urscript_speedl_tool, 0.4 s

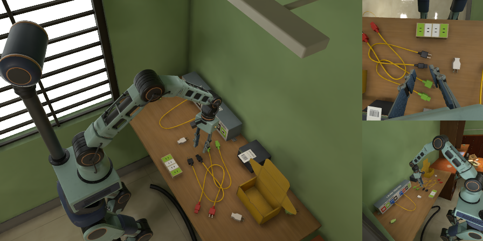R 114 1283 921, -12 98 -18, -77 3 64, 44. Base. Camera 1378, 1 76 64, 100 -1 0

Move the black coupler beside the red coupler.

speedl(in_tool([0.024, -0.024, 0.017, -0.01, 0.03, -0.02]), a=5)
rq_move(174)
set_base([0.000, 0.000, 0.000])
